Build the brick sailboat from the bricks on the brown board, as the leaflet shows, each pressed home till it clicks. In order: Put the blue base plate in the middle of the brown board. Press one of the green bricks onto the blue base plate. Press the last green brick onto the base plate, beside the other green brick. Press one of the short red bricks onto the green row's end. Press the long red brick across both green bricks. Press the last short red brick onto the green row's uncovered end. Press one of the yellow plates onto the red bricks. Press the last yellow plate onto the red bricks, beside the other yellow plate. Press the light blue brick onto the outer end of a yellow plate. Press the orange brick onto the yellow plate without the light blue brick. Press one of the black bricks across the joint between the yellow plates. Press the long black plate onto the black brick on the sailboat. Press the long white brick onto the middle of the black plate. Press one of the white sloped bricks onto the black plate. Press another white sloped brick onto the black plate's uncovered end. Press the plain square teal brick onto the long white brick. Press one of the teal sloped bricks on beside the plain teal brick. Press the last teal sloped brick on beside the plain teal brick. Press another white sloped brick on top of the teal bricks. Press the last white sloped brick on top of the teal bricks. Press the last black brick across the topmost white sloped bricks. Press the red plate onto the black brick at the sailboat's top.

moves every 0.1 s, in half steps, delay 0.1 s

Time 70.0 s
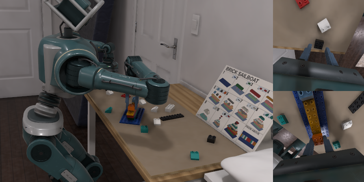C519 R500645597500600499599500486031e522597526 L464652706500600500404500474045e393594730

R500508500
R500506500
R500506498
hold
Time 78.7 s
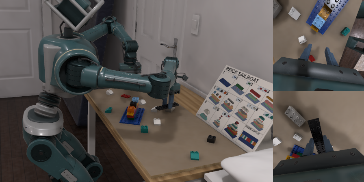C519 R542647613500600500562500422031e525596540 L497637650500600499404500472045e465565713

R435472498500464500500 L524524604500466500500e441528546
R435474498500466500500 L521528596500468500500e448524537
R436474500498466502500 L515530585502470500500
R437476500498464502500 L508528561502478500500
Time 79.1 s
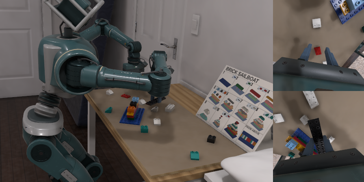C519 R528640613501600500581500441031e525594538 L501643672500600499414500449045e452570724

R436482500500464500500 L503526540500486500500
R435492498500466500500 L501516520
R436502500500466500500
R441508500500468500500
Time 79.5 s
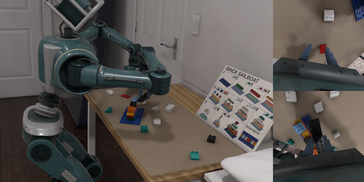C519 R514637613500600500594499465031e525592539 L502647679500600499419500441045e447574727

R447512499498472502500
R458516499498478502500
R472518502500484500500
R486512500
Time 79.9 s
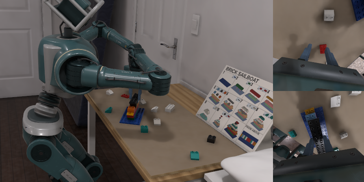C519 R503640613500600499599500484031e525594542 L502647679500600500419500441045e447574727

hold
hold
hold
R502504500
R502510500500500502500
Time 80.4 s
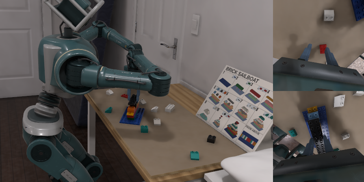C519 R502641613500600500599500486031e525594542 L502647679500600500419500442045e447574727

R502512500
R502510500
R500508502
hold
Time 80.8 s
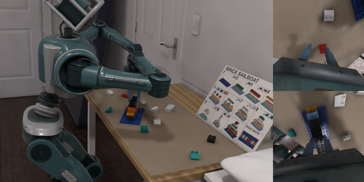C519 R503643613499600500599501486031e525596541 L502647679500600500419500442045e447574727

R500504502
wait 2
R500512500
R500522500
R500528500
R500530500
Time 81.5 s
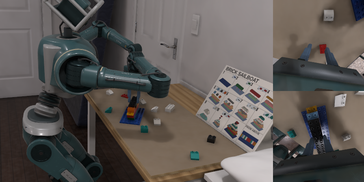C519 R503644613500600500599500486031e525596541 L502647679500600500419500442045e447574727

R500528500
R500526500
R500514500
R500504500
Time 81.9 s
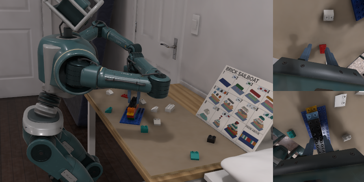C519 R503644613500600500599500486031e525597541 L502647679500600500419500442045e447574727

R500500500
R500500500498500502515
hold
hold
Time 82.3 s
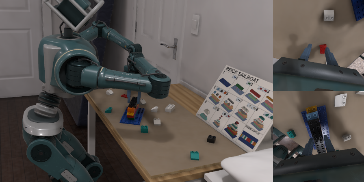C519 R503644613499600500599501486040e525597541 L502647679500600500419500442045e447574727

hold
R500496500
R500480500
R504464503
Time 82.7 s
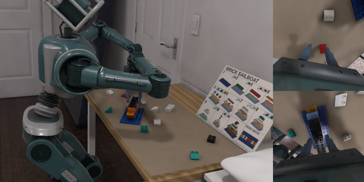C519 R503644613499600499599501486046e525596542 L502647679500600500419500442045e447574727

R526462515500506500500
R550468528500510500500
R574478539500512500500
R591490547502516498500
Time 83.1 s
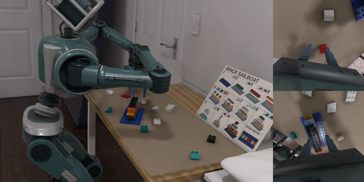C519 R510636617499600499598501481046e525592544 L502647679500600500419500442045e447574727

R597510550502518498500
R595530550500516500500
R591542549500516500500
R589546547502516498500
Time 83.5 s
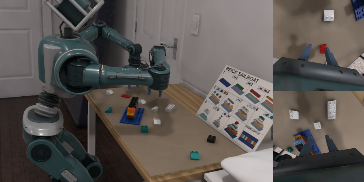C519 R531639628498600499595501469046e525592552 L502647679500600500419500442045e447574727

R584550543502514498500
R574550539502512498500
R554544529502510498500
R535534518502506498500
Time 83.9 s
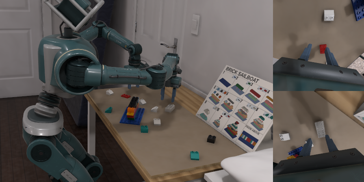C519 R548649637499600500591501459046e523595565 L502647679500600500419500442045e447574727

R517522508
hold
hold
hold
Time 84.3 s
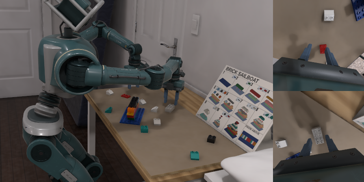C519 R551653638499600500591501458046e522597569 L502647679500600500419500442045e447574727

R498522500
R498542500500498500493
R498538502
R500524502
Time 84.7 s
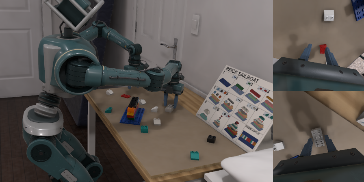C519 R551659638499600500591501458039e521599569 L502647679500600500419500442045e447574727

R500512500
hold
hold
R500500500500500500482
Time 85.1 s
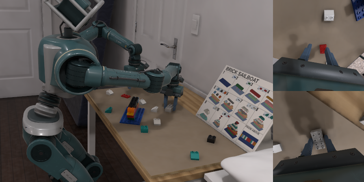C519 R551661638500600500591501458039e521601569 L502647679500600500419500442045e447574727

hold
hold
hold
R500494500500500500490
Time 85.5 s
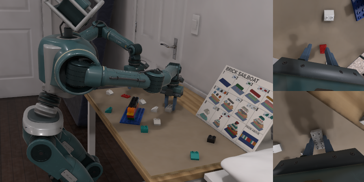C519 R551661638500600500591501458031e521601569 L502647679500600500419500442045e447574727

R500466500500500500490
R496436499
R478434489498496500500
R456444475498492500500
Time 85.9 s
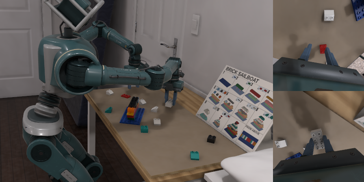C519 R550652638500600500591500459031e522597568 L502647679500600500419500442045e447574727

R435452464500488500500
R418452456500486500500
R411456453498486500500
R407460452498484502500
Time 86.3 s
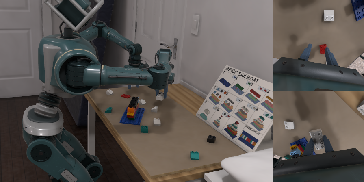C519 R535641630501600500594499467031e525593557 L502647679500600500419500442045e447574727

R405466450498484502500
R407474450498484502500
R409492453498484502500
R418508458498486500500
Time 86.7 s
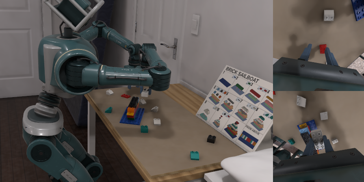C519 R515634619501600500598499479031e525590546 L502647679500600500419500442045e447574727

R439518468498490500500
R461522479498494502500
R481514490
hold
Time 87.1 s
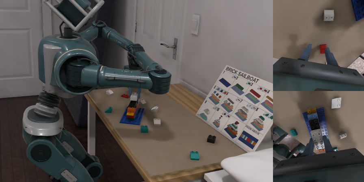C519 R503638613500600499599500486031e525592542 L502647679500600500419500442045e447574727

hold
hold
R500508500
R500516500502500502500
R502514500
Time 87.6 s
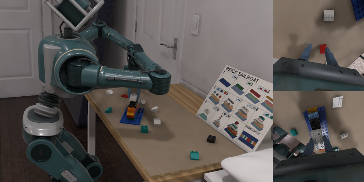C519 R503639613500600499599500485031e525593542 L502647679500600500419500442045e447574727

R502510500
R500506500
R500506498
hold
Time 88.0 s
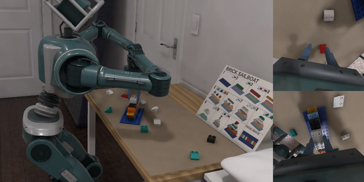C519 R503641613500600500599501485031e525595541 L502647679500600500419500442045e447574727

hold
R500514498
R500524498
R500530498
R500532498
hold
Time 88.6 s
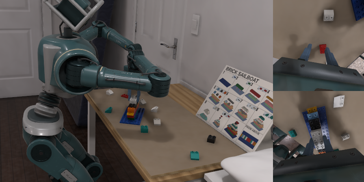C519 R503642613500600501599500486031e525595541 L502647679500600500419500442045e447574727

R500528498
R500518498
R500506498
R500504498
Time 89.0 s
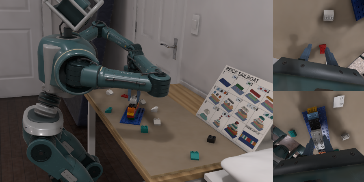C519 R503642613500600501599500486031e525595541 L502647679500600500419500442045e447574727

R500504498498500502515
hold
hold
hold
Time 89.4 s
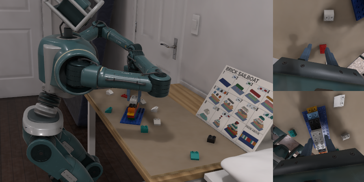C519 R503642613500600500599500486045e525595541 L502647679500600500419500442045e447574727

R500494500 L501500496500498500500
R500472500 L513498478500494500500
R504450497 L525496456500488500500
R524454485500496500500 L532504439500484500500
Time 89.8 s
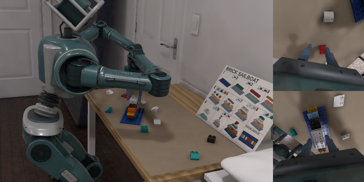C519 R503639613499600500599501486046e525594541 L503647677500600500420500440045e449573726

R546470468500490500500 L537512431500480500500
R566486453500486500500 L537520429500480500500e570498452
R576502448500484500500 L534520437500484500500e561498454
R572536450500484498500 L524520454500488500500e544502464
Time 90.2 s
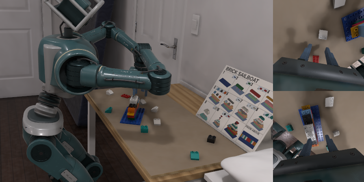C519 R512632607499600500600501492046e524591533 L511649663500600500429500429045e463572717

R561566458500486498500 L516520472498492500500
R552574465500490500500 L508512487498496498500
R544570470500492500500e488522469
R533556477500494498500
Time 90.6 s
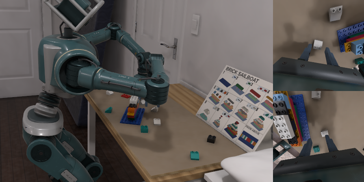C519 R526644597499600500600501502046e521597522 L515653656500600500434500425045e470573711

R521540487502496498500
R509522493
hold
hold
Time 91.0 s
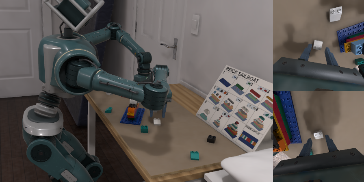C519 R531653593500600500600500505046e520599518 L515652656500600500434500425045e470573711

hold
R500522502500498500500
R500544502500496500493
R500542502
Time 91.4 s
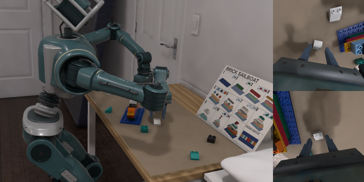C519 R531656593500600500600500507046e519600519 L515652656500600500434500425045e470573711

R500528500
hold
R500504500
hold
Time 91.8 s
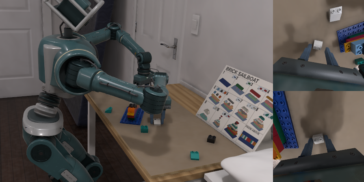C519 R531661594500600500600500507039e519603519 L515652656500600500434500425045e470573711

R500500500500500500482
hold
hold
hold
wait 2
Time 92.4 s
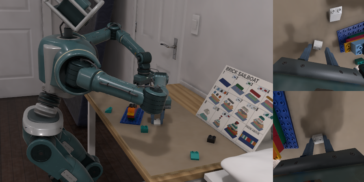C519 R531661594500600500600500507031e519603519 L515652656500600500434500425045e470573711

R500482500500500500490
R500450500500500500490
R492432503500502500500
R476436505498504500500
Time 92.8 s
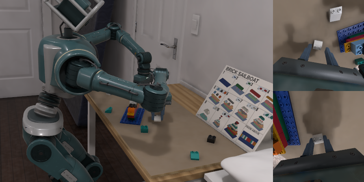C519 R531654594500600501600500507031e519601519 L515652656500600500434500425045e470573711

R461438509498508500500
R449434513498510500500
R442432516500512500500
R436436516500514502500
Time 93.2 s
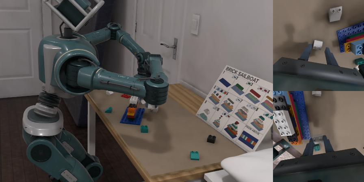C519 R522640596501600500600499501031e521595521 L515652656500600500434500425045e470573711

R430454517498514502500
R426482518498514500500
R434504517500514500500
R453514512500510502500
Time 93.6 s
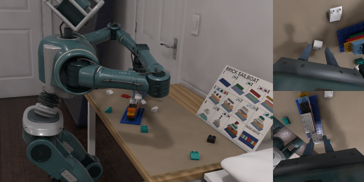C519 R506632600501600499599499490031e523590527 L515652656500600500434500425045e470573711

R473514508500506502500
R488508504
hold
hold
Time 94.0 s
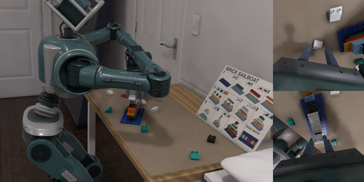C519 R501634601500600500599500486031e524591531 L515652656500600500434500425045e470573711

R502506498
R501514496502498500500
R502526498
R502532500
R502528502
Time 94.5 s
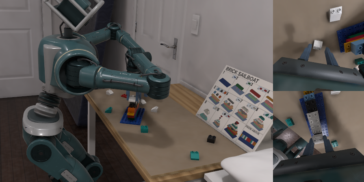C519 R501637601500600501599500487031e523593529 L515652656500600500434500425045e470573711

R500516502
R500508502
R500506502
hold
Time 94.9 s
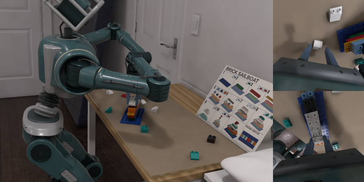C519 R501641601500600500599500487031e523595529 L515652656500600500434500425045e470573711

hold
R500512500
R500520500
R500522500
R500524500
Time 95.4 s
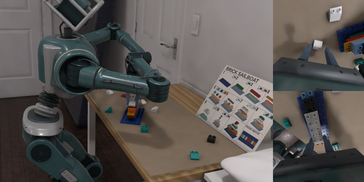C519 R501642601500600501599500487031e523596529 L515652656500600500434500425045e470573711

hold
L502506502
R500514500 L504524503
R500504500 L504542503500500502493
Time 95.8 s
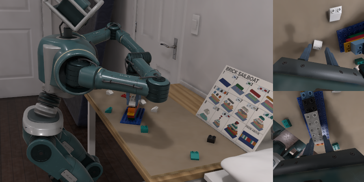C519 R501642601501600501599499487031e523596529 L514653656501600500434500425045e470574711

R500502500 L502540502
L502524502
L500510500
L500504500
